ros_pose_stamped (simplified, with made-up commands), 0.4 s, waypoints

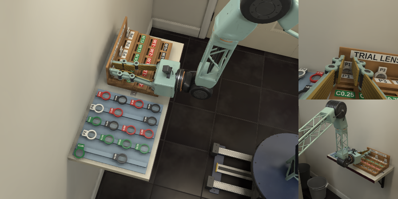R 1021 55 75, 100 -1 -9, -1 -100 0, 22. Base. Camera 784 750 1146, 7 -48 -87, -97 -24 6
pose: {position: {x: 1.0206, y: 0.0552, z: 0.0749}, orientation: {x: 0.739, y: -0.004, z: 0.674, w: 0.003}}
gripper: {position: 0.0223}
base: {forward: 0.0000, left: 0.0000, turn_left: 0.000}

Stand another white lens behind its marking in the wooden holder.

pose: {position: {x: 1.0195, y: 0.0546, z: 0.0720}, orientation: {x: 0.742, y: -0.004, z: 0.670, w: 0.003}}
gripper: {position: 0.0336}
base: {forward: -0.0001, left: 0.0000, turn_left: 0.000}
